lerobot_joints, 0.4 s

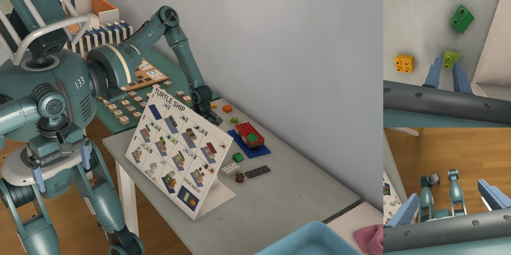R joints 116 40 -87 120 -62 97 -98, 330 -123 1112, 0 0 -100, 0 -100 0, 110. L joints 53 116 -101 120 -101 43 -4, 162 514 801, 1 1 -100, -19 -98 -1, 23. Torso joints 387. Base. Camera 1105 -446 1795, -59 57 -57, 69 73 1
{"right_j1.pos": 116.4, "right_j2.pos": 40.5, "right_j3.pos": -86.6, "right_j4.pos": 120.4, "right_j5.pos": -62.1, "right_j6.pos": 97.0, "right_j7.pos": -97.8, "right_grip.pos": 100, "left_j1.pos": 52.7, "left_j2.pos": 115.6, "left_j3.pos": -101.0, "left_j4.pos": 119.9, "left_j5.pos": -100.5, "left_j6.pos": 42.9, "left_j7.pos": -3.7, "left_grip.pos": 20, "t1.pos": 387.2, "forward.pos": 0.0, "left.pos": 0.0, "turn_left.pos": 0.0}

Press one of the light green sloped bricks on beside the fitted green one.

{"right_j1.pos": 116.4, "right_j2.pos": 40.5, "right_j3.pos": -86.7, "right_j4.pos": 120.3, "right_j5.pos": -62.1, "right_j6.pos": 97.0, "right_j7.pos": -97.8, "right_grip.pos": 100, "left_j1.pos": 52.5, "left_j2.pos": 114.8, "left_j3.pos": -101.5, "left_j4.pos": 119.4, "left_j5.pos": -100.9, "left_j6.pos": 42.5, "left_j7.pos": -3.0, "left_grip.pos": 20, "t1.pos": 387.2, "forward.pos": 0.0, "left.pos": 0.0, "turn_left.pos": 0.0}
